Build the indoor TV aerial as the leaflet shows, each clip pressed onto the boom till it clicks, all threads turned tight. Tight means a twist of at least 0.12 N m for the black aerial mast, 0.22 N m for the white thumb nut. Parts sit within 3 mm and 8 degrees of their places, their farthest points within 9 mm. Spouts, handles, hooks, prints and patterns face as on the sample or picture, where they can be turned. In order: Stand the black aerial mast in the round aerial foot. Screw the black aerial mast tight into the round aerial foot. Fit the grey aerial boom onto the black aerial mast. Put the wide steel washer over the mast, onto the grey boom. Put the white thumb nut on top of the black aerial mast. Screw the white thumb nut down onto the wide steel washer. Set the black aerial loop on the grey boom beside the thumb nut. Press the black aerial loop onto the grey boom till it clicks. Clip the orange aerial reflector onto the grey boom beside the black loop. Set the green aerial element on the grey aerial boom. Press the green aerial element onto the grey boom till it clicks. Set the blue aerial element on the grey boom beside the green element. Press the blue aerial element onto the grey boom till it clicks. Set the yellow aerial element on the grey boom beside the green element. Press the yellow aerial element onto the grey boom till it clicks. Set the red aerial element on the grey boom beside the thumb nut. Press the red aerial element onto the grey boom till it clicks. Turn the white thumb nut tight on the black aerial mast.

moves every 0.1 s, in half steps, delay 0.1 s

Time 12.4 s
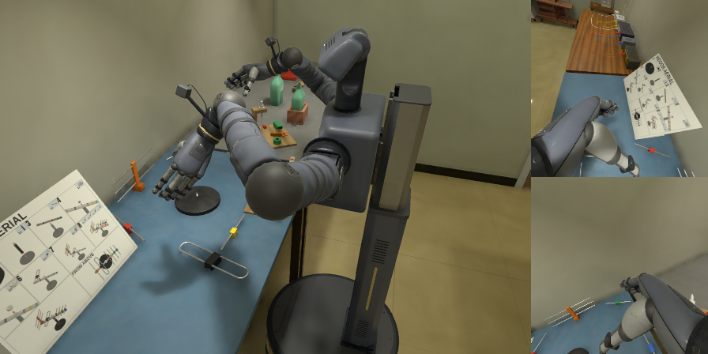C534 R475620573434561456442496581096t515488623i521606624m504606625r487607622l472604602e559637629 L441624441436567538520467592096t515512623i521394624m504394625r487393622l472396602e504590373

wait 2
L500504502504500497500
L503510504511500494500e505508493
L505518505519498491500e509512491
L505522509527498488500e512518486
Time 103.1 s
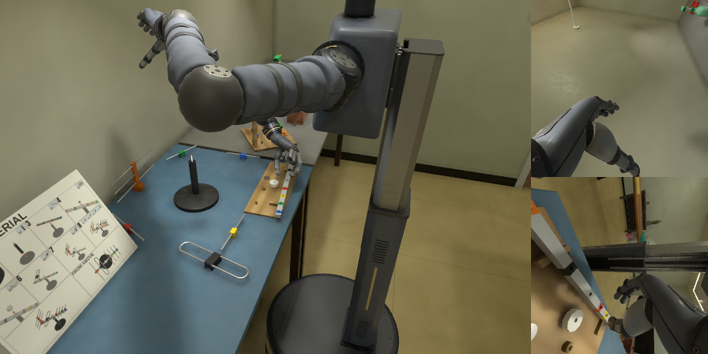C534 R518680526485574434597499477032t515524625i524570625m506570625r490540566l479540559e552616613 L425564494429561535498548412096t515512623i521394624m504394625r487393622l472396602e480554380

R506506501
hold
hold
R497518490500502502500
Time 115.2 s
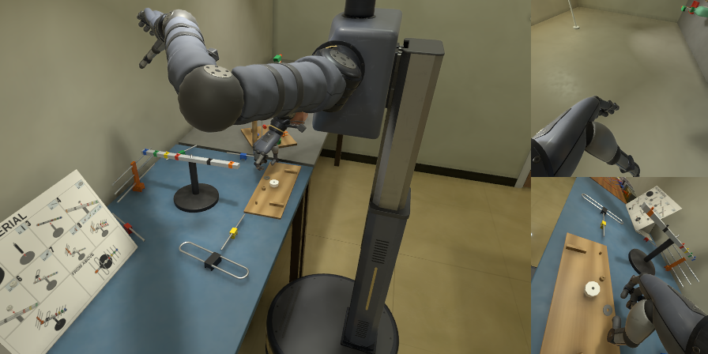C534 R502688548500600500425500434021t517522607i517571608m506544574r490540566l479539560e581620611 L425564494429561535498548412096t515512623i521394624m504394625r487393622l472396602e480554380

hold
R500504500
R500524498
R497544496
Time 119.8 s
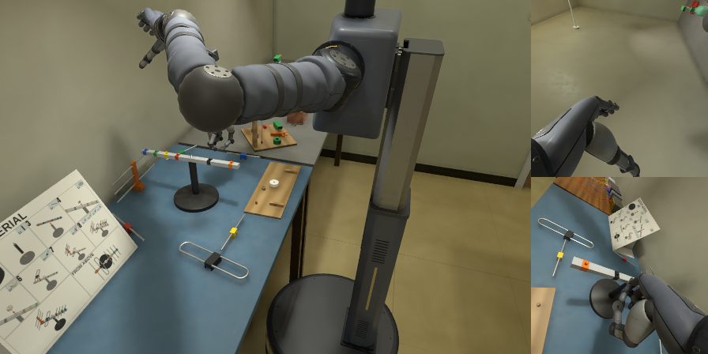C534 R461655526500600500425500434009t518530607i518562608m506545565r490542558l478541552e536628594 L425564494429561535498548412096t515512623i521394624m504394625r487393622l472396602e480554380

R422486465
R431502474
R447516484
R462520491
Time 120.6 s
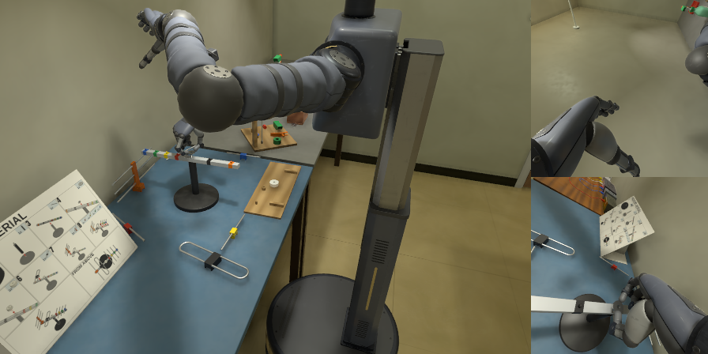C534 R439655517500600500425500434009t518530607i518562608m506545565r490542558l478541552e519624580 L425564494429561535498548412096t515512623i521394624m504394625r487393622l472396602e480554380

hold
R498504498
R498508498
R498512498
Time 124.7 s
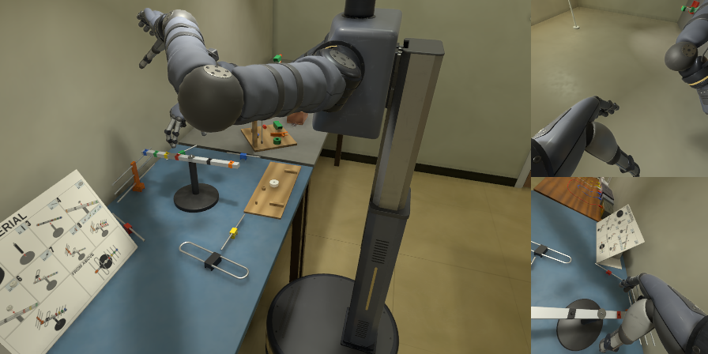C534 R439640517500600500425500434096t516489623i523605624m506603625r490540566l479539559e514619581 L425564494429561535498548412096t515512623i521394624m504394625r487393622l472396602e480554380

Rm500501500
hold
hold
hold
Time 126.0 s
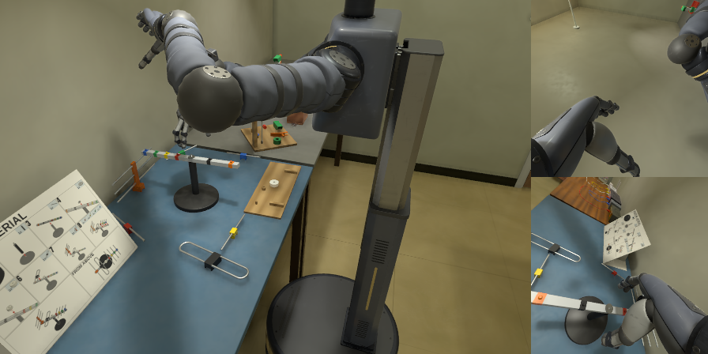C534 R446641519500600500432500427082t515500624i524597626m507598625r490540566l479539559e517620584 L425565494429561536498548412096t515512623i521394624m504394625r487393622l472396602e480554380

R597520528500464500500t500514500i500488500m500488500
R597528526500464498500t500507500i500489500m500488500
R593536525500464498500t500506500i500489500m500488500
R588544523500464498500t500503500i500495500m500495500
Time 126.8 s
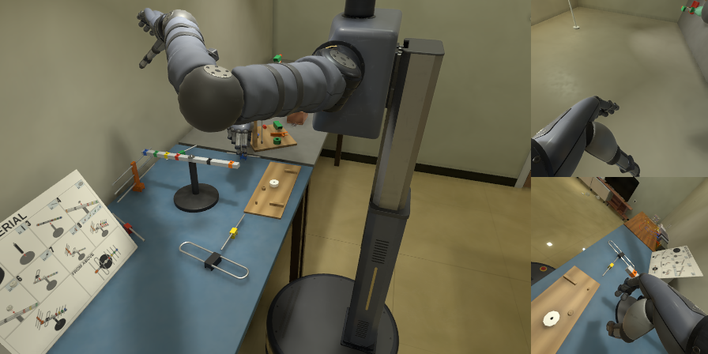C534 R485658529500600500479500402046t515516624i524577626m506578625r490540566l479539559e545624603 L425564494429561535498548412096t515512623i521394624m504394625r487393622l472396602e480554380

R575568513500464500500t500505500i500497500m500497500r500500499l500500499
R569568514500466498500t500499500i500501500m500501500r500500501l500500501
R561564513500470498500
R550556513500472500500m500501500
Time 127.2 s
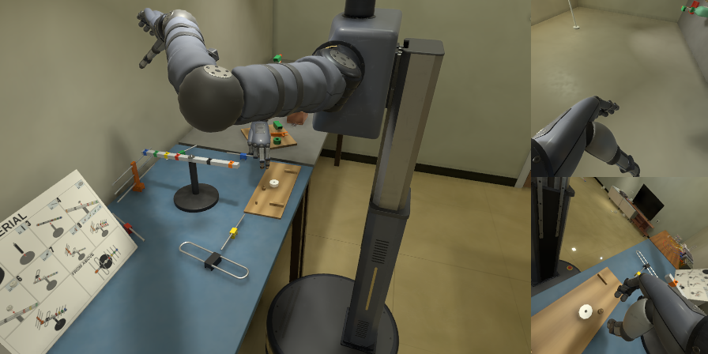C534 R501672532500600500505500400042t515519624i524576626m506576625r490540565l478539559e556625606 L425564494429561535498548412096t515512623i521394624m504394625r487393622l472396602e480554380

R540546510500478500500
R527534508500484500500t500499500
R515518504
R504506501
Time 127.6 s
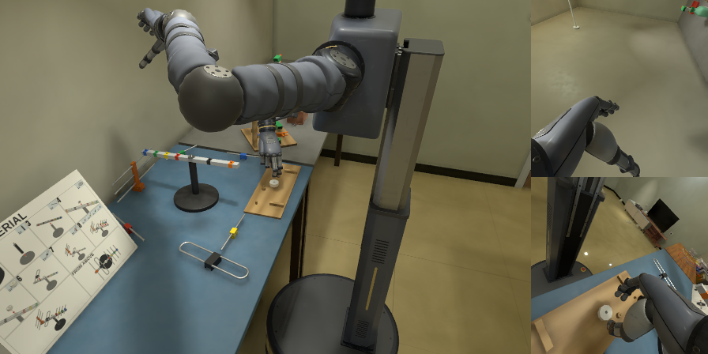C534 R509681534500600500519500402044t515517624i524577626m506577625r490540566l478539559e560625607 L425564494429561535498548412096t515512623i521394624m504394625r487393622l472396602e480554380

hold
hold
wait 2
R498520498
R497540496
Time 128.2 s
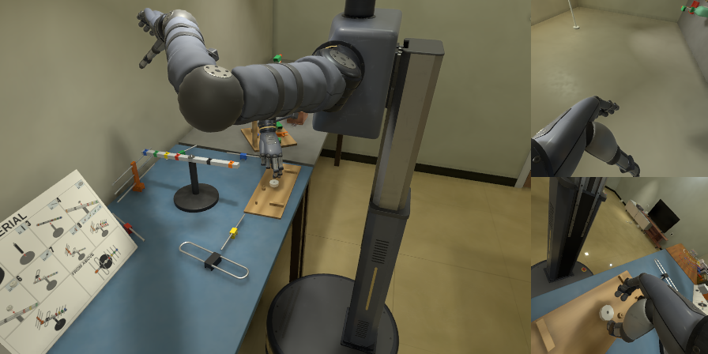C534 R509682534500600500519500402044t515517624i524577626m506577625r490540566l478539559e561625607 L425564494429561535498548412096t515512623i521394624m504394625r487393622l472396602e480554380

R500544498
R500538500t500504500i500495500m500496500
R500532500t500505500i500494500m500495500
R500526500m500495500
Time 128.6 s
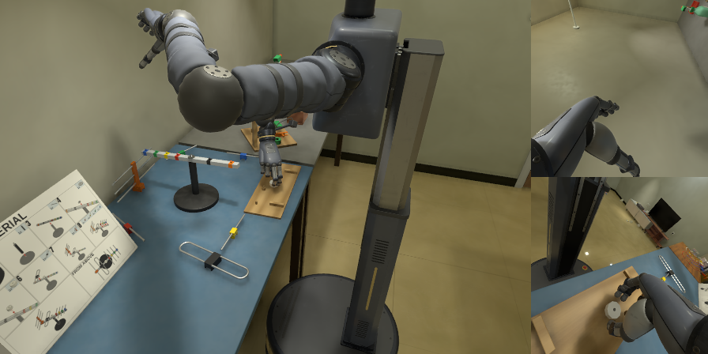C534 R508691534500600500519500402041t515519624i524574626m506575625r490540566l478539559e561627605 L425564494429561535498548412096t515512623i521394624m504394625r487393622l472396602e480554380

R500516500t500504500i500494500m500495500
Rt500504500i500494500m500495500
Ri500494500m500495500
Rt500504500i500494500m500495500
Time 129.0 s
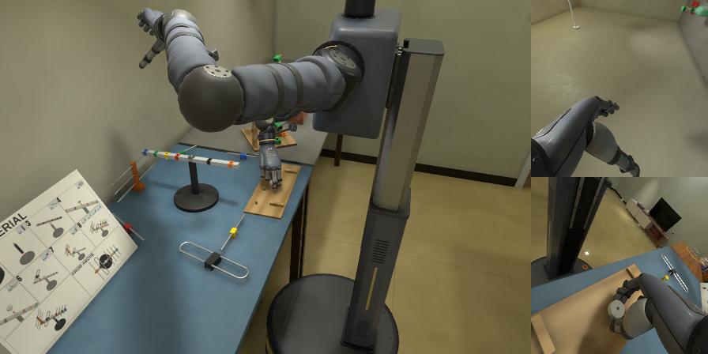C534 R508694534500600500519500402029t515523624i524567626m506568625r490540566l478539559e561628603 L425564494429561535498548412096t515512623i521394624m504394625r487393622l472396602e480554380

Rt500499500i500499500m500495500
Rt500502500i500498500m500499500
Rt501510498i499495498m500497498r500500499l501500499
Rt502518495i499492497m500495497r500500497l501500497
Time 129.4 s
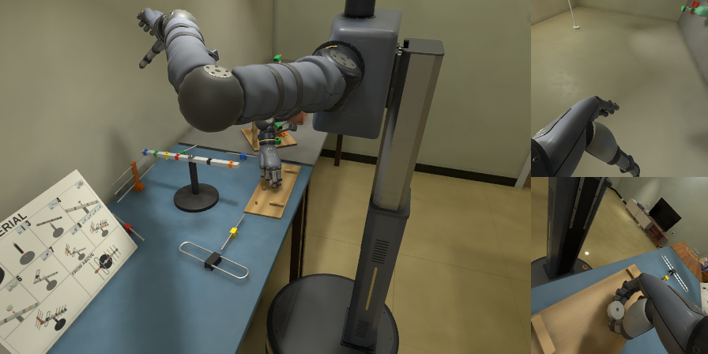C534 R508694534500600500519500402028t515522625i524565626m506566626r490540566l478539559e561628604 L425564494429561535498548412096t515512623i521394624m504394625r487393622l472396602e480554380

Rt502516496
Rt501516496i499491498m499494498r500500497
R500496500m499493498r500500497l501500498
R498478500i498490498l501500498
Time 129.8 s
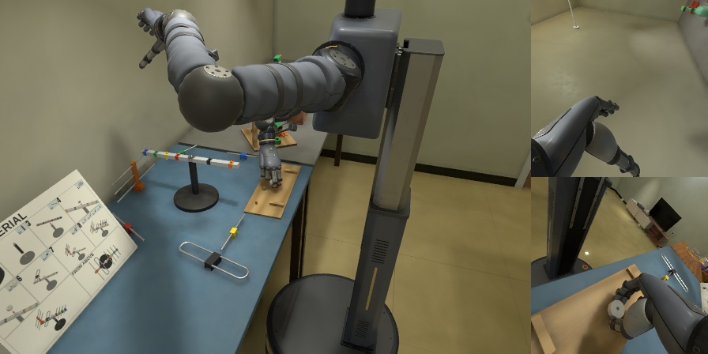C534 R508694534500600500519500402025t515525624i524565626m506566625r490540563l479539557e561628604 L425564494429561535498548412096t515512623i521394624m504394625r487393622l472396602e480554380

R492456499t502516496i498490497r500500497l500500498
R473438494r500500497l500500498
R452426489t502517496i499489497l500500498
R433420486500496500500m500493498r500501498l500501498
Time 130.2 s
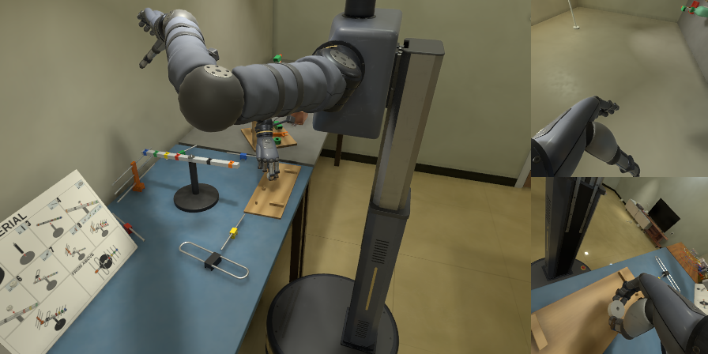C534 R504683533500600500519500402025t514525624i524565626m506565625r490540559l479539554e559627605 L426564494429561535498548412096t515512623i521394624m504394625r487393622l472396602e480554380

R423422485500490500500r500501498l500501498
R419424486500488500500t503518495m500493497
R415426486500488500500r500501499l500501499
R413430487500488500500
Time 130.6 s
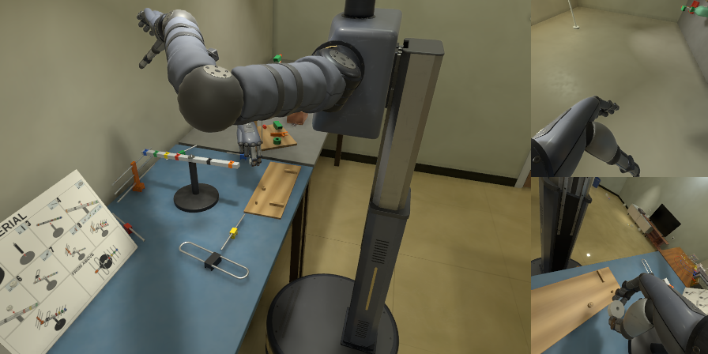C534 R488667530500600500526500403024t515525624i525564626m506565625r490540557l479540552e542624602 L425564494429561535498548412096t515512623i521394624m504394625r487393622l472396602e480554380

R411436487500488500500t502519495i497488496m500493497r499502499l500501499
R407440488500490500500t502520495
R405444484502490500500m500492497
R401456476502488500500r500501499
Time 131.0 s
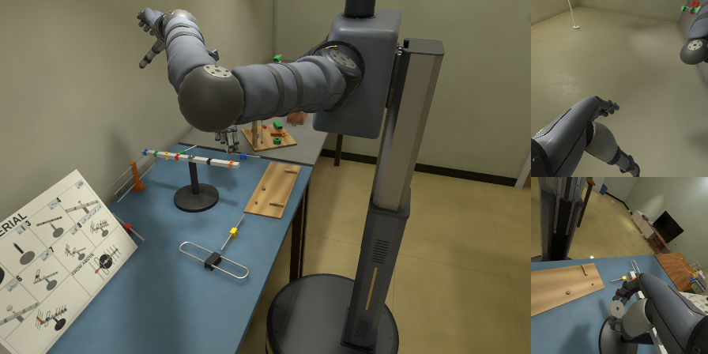C534 R468653527500600500534500406024t515525624i524564626m506565625r490542556l478542551e523618593 L425564494429561535498548412096t515512623i521394624m504394625r487393622l472396602e480554380

R402468468500488500500
R412486465500490500500
R422500465500492502500
R439510473500494502500
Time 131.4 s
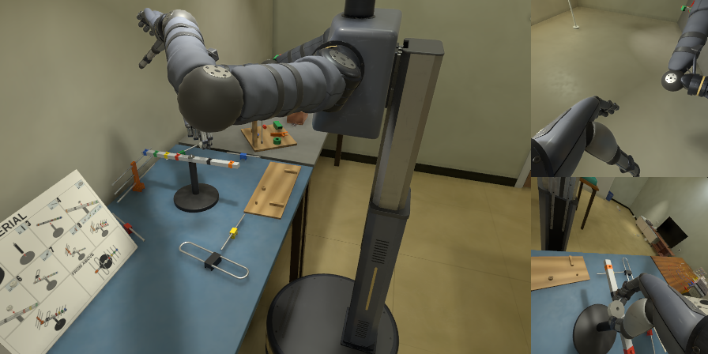C534 R448647520501600500542500409024t515525624i524564626m506564625r490543556l478542551e505609578 L425564494429561535498548412096t515512623i521394624m504394625r487393622l472396602e480554380

R457512480500496502500
R478508489
hold
hold
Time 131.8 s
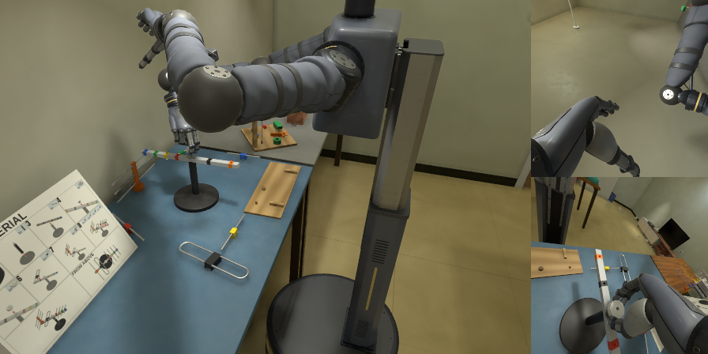C534 R440649516500600500544500410024t515525624i524564626m506564625r490543556l478542551e498603567 L425564494429561535498548412096t515512623i521394624m504394625r487393622l472396602e480554380

R500502502500500500500
hold
R500500500
hold
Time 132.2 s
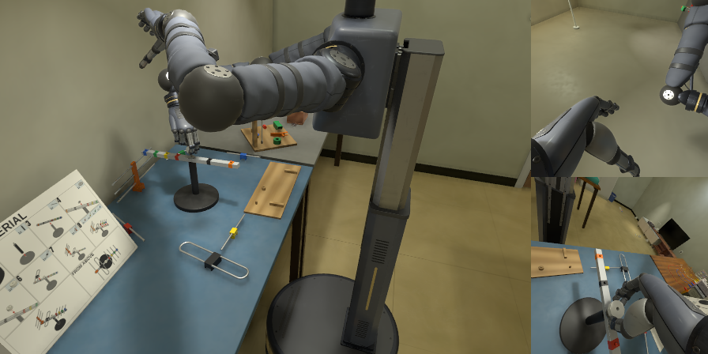C534 R440649516500600500544500410024t515525624i524564626m506564625r490543556l478542551e497603567 L425564494429561535498548412096t515512623i521394624m504394625r487393622l472396602e480554380

R498506500504500499500
R496510499
R497510496504500499500
R500510498e496492501
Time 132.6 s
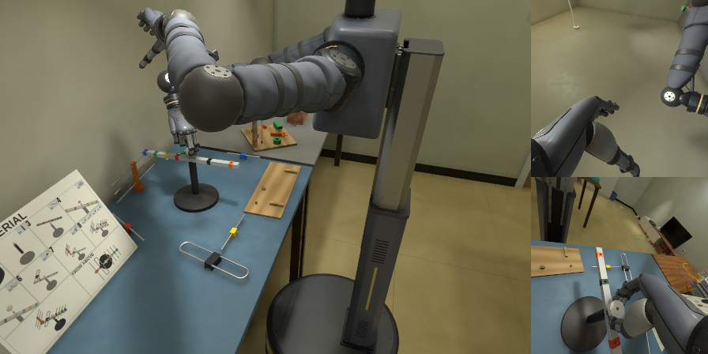C534 R440651516501600502544502410024t515525624i524564626m506564625r490543555l478542551e497603566 L425564494429561535498548412096t515512623i521394624m504394625r487393622l472396602e480554380

R500510500e497490507
R500508502e499494506
R500504500
hold
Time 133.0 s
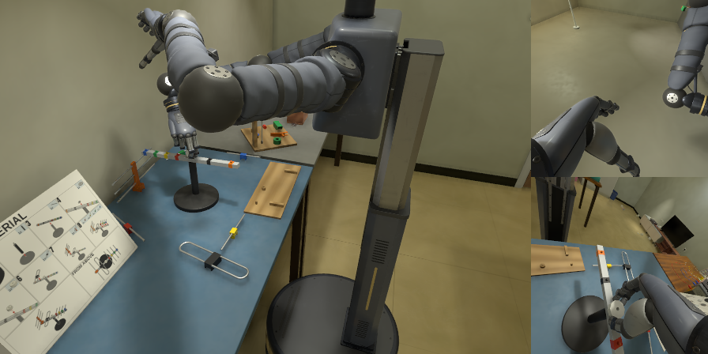C534 R440653516501600503544503410024t515525624i524564626m506564625r490543555l478542551e496601566 L425564494429561535498548412096t515512623i521394624m504394625r487393622l472396602e480554380

Rt503521494m500493498
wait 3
R500502500
hold
hold
R498504500500542502500
R498504500500584502500
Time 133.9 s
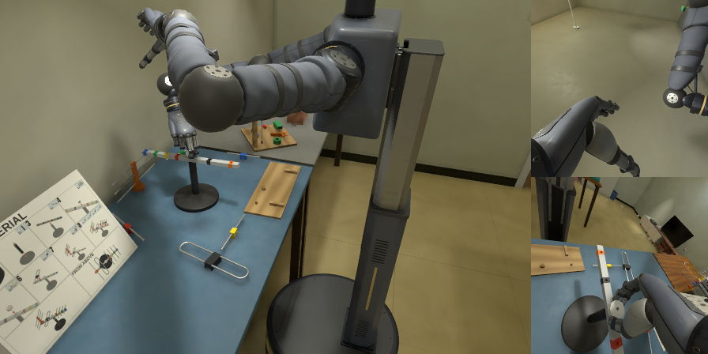C534 R440653516501600503541503409024t515525624i524564626m506564625r490543555l478542551e496601566 L425564494429561535498548412096t515512623i521394624m504394625r487393622l472396602e480554380

R498504502500602500500
R498504502500604500500
R498504500500602500500
R498504500500600500500
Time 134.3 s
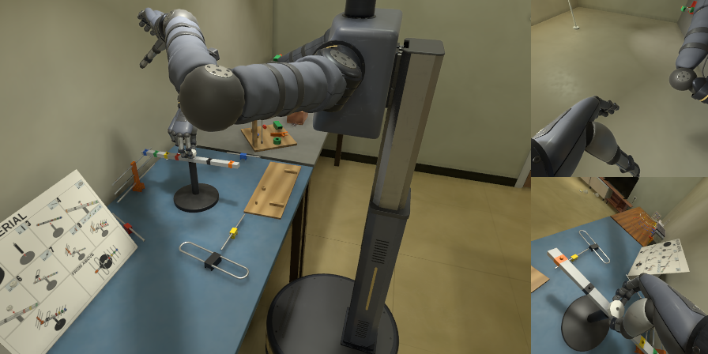C534 R439653516502600502469503405024t515525624i524564626m506564625r490543555l478542551e507610580 L426564494429561535498548412096t515512623i521394624m504394625r487393622l472396602e480554379

R498504502500600500500
R498504502500600502500
R498504502500600502500
R498504502500602500500
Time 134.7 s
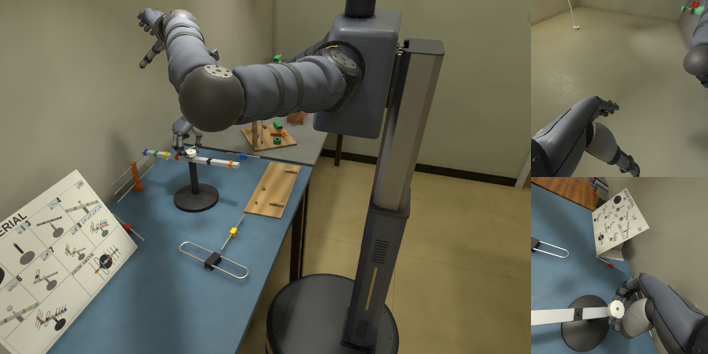C534 R439653516503600500414502449024t515525624i524564626m506564625r490543555l478542551e514617585 L426564494429561535498548412096t515512623i521394624m504394625r487393622l472396602e480554379

R498504502500604500500
R498504502502606500500e490526431
R498502502502606500500
R500504502502604500500t501518495i499490497m500495498
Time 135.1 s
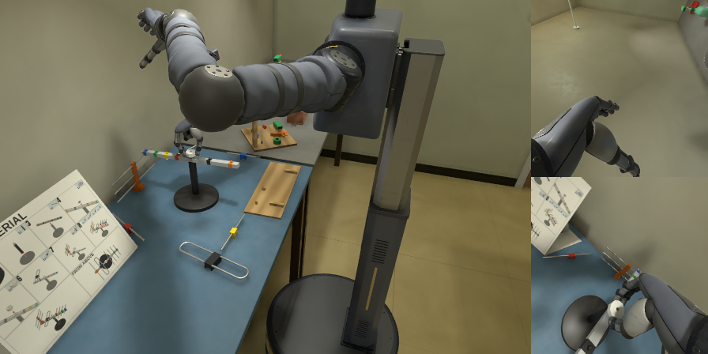C534 R439653517502600497403503522024t515525624i524564625m506564625r490543555l478542551e515624574 L426564494429561535498548412096t515512623i521394624m504394625r487393622l472396602e480554380

R500504500502604500500t501508498i499496499m500498499e462484425
R502504502502602500500t500499500i500501500m500501500e445454444
R500502502504570499500t502498500i499502500m500501500e456454466
R500502502506530499500t502497500i500503500m500503500
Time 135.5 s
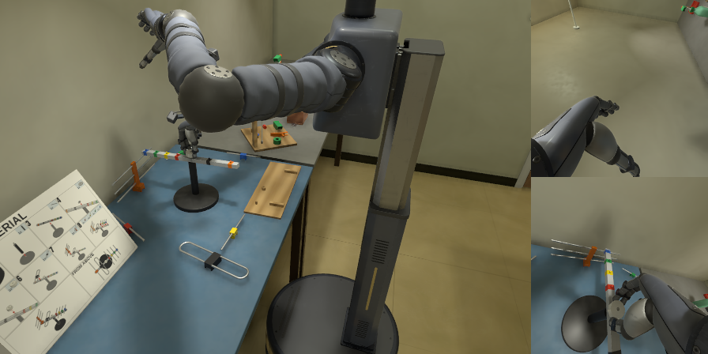C534 R439653517500600497442502581027t513523624i524565626m506565625r490543555l478542551e507621559 L425564494429561535498548412096t515512623i521394624m504394625r487393622l472396602e480554380

Rt501497500i500504500m500504500e489486496
R500498500502498500500t501492500i500511500m500510500r500499504l500499503
R498496500502462500500t501494500e489474550
R498500498500418500500t501497500r500498507l501498506e496466596
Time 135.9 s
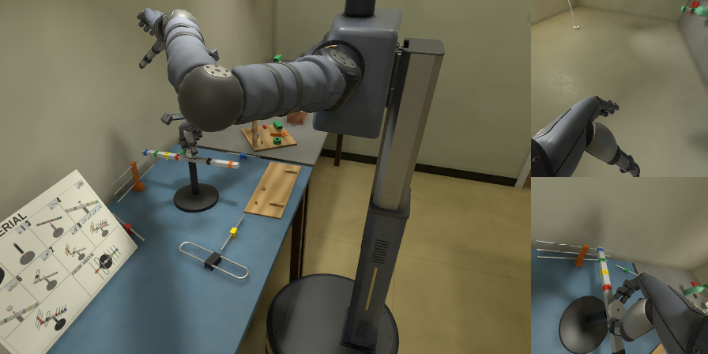C534 R439653517500600499444500583040t514517624i524573626m506572625r490542557l478541552e504617557 L425564494429561535498548412096t515512623i521394624m504394625r487393622l472396602e480554380

R500502502500396500500t500501500r500499504l501499503
R502500502498388498500r500500502l500500502e524474606
R502498500498386498500r500500502l500500502
R502498498498386500500
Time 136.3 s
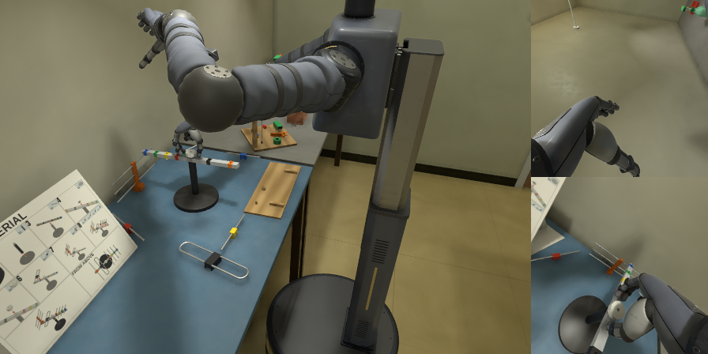C534 R439653517501600500402501521045t515517624i524577626m506576625r490541562l478540556e506611578 L425564494429561535498548412096t515512623i521394624m504394625r487393622l472396602e480554379

R502498498498390500500r500500502
R502498498498394500500r500500502l500500502e505452550
R500498498498402500500e487426536
R498498500498416500500e480430517
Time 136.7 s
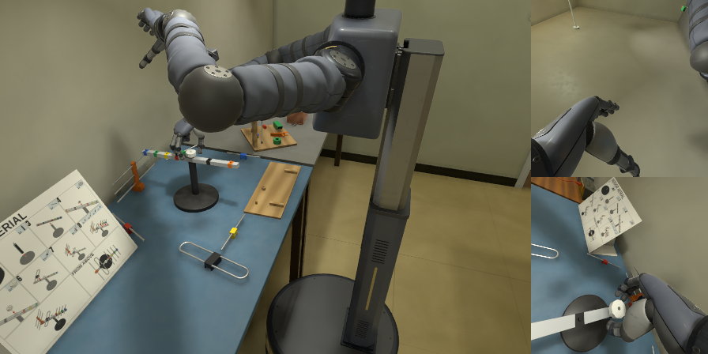C534 R439654516501600501416502445045t515517624i524577626m506576625r490541565l478539559e509603592 L425564494429561535498548412096t515512623i521394624m504394625r487393622l472396602e480554380

R498496502498424500500r500499501l501500501
R500498500498424500500e483486484
R500498500498422500500
R500498498498418500500
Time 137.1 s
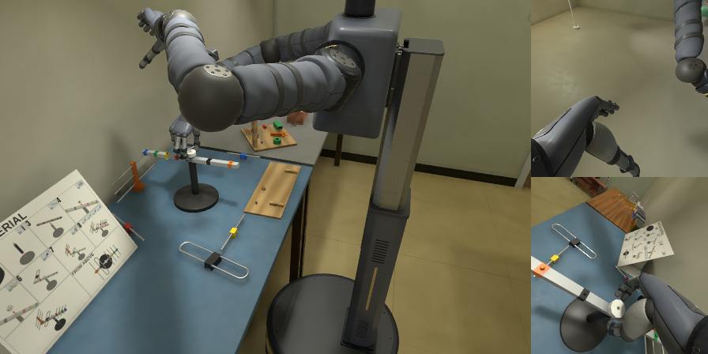C534 R439653517501600501460501408045t515517624i524577626m506576625r490540566l479539560e505593592 L425564494429561535498548412096t515512623i521394624m504394625r487393622l472396602e480554380

R502500498498408500500
R502500500498396500500
R504500499500392500500
R502500498500396500500
